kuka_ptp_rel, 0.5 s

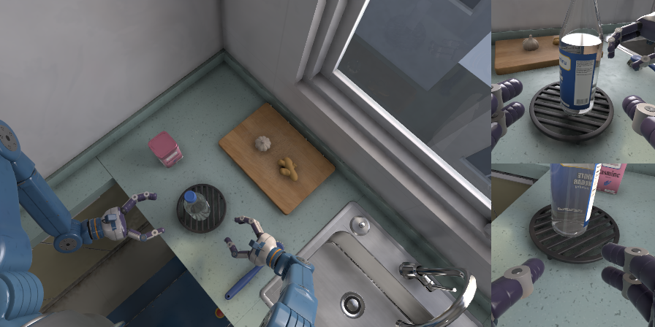R joints 96 -14 76 83 -65 -78, 489 83 887, -20 87 -45, 95 28 14, 50, tips 0 -34 146, 12 33 146, -12 33 146. L joints 90 71 127 -86 77 50, 345 277 933, 88 -40 -24, -42 -91 -2, 88, tips 0 53 146, 12 -52 147, -12 -52 147. Torso joints 831. Camera 435 -8 1871, 22 22 -95, 74 -67 1

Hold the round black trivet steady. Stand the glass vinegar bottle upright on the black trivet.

R: PTP_REL {A1 0.11, A2 -0.09, A3 0.25, A4 0.16, A5 0.02, A6 -0.15}
L: PTP_REL {A1 -0.13, A2 0.19, A3 0.17, A4 -0.18, A5 -0.01, A6 -0.21}
L: GRIP(88.4)
